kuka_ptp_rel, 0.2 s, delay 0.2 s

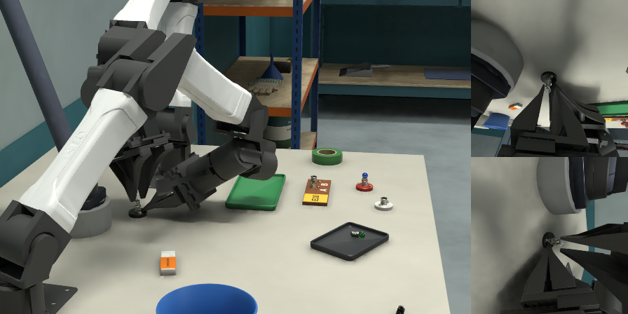R joints 66 51 75 75 36 -24, 89 73 15, -82 13 -55, -54 11 83, 0. L joints 93 -15 136 47 110 61, 68 77 37, 33 -21 -92, 51 86 -1, 19. Camera 569 -1094 517, -25 92 -31, 96 26 -1

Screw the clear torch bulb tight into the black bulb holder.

L: PTP_REL {A1 0.01, A2 1.76, A3 -1.47, A4 2.74, A5 0.39, A6 8.64}
L: GRIP(12.8)
